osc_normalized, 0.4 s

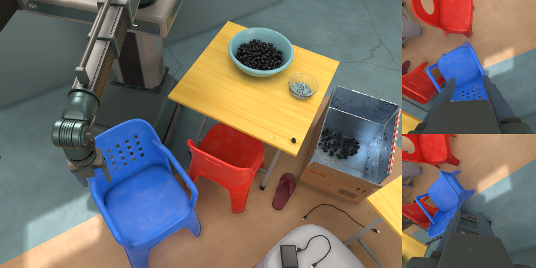R 724 -55 834, -7 24 -97, 8 -97 -24, 32. L 712 271 827, 0 -1 -100, 46 -89 1, 54. Camera 1040 642 1693, -54 -12 -84, -25 97 2

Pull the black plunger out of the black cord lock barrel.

[-0.386, 0.643, 0.125, 0.340, 0.133, 0.186, 0.36, -0.456, 0.563, 0.002, 0.004, 0.004, 0.742, -0.15]
